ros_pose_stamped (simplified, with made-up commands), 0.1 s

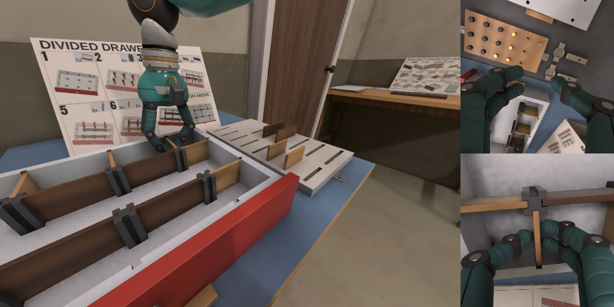R 516 -86 35, -1 8 -100, -14 99 8, 11, tips 0 -15 145, 12 13 147, -12 13 147. L 393 366 234, 0 -1 -100, 91 41 0, 31, tips 0 25 145, 12 -23 147, -12 -23 147. Base. Head -30 30. Camera 186 -46 190, 75 -44 -50, -50 -86 0
right_pose: {position: {x: 0.5162, y: -0.0863, z: 0.0352}, orientation: {x: 0.070, y: -0.997, z: -0.041, w: 0.003}}
right_gripper: {position: 0.0108}
right_thumb: {thumb_x: 0.0000, thumb_y: -0.0148, thumb_z: 0.1449}
right_index: {index_x: 0.0115, index_y: 0.0129, index_z: 0.1466}
right_middle: {middle_x: -0.0115, middle_y: 0.0134, middle_z: 0.1466}
left_pose: {position: {x: 0.3926, y: 0.3663, z: 0.2344}, orientation: {x: 0.545, y: 0.839, z: -0.003, w: 0.002}}
left_gripper: {position: 0.0307}
left_thumb: {thumb_x: 0.0000, thumb_y: 0.0246, thumb_z: 0.1454}
left_index: {index_x: 0.0115, index_y: -0.0233, index_z: 0.1468}
left_middle: {middle_x: -0.0115, middle_y: -0.0230, middle_z: 0.1467}
base: {forward: 0.0000, left: 0.0000, turn_left: 0.000}
head: {pan: -0.528, tilt: 0.524}

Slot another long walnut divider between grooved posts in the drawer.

right_pose: {position: {x: 0.5159, y: -0.0867, z: 0.0510}, orientation: {x: 0.065, y: -0.997, z: -0.041, w: 0.003}}
right_gripper: {position: 0.0131}
right_thumb: {thumb_x: 0.0000, thumb_y: -0.0146, thumb_z: 0.1448}
right_index: {index_x: 0.0115, index_y: 0.0141, index_z: 0.1465}
right_middle: {middle_x: -0.0115, middle_y: 0.0140, middle_z: 0.1467}
left_pose: {position: {x: 0.3926, y: 0.3663, z: 0.2343}, orientation: {x: 0.544, y: 0.839, z: -0.003, w: 0.002}}
left_gripper: {position: 0.0311}
left_thumb: {thumb_x: 0.0000, thumb_y: 0.0251, thumb_z: 0.1454}
left_index: {index_x: 0.0115, index_y: -0.0243, index_z: 0.1468}
left_middle: {middle_x: -0.0115, middle_y: -0.0240, middle_z: 0.1466}
base: {forward: 0.0001, left: -0.0001, turn_left: 0.000}
head: {pan: -0.526, tilt: 0.524}
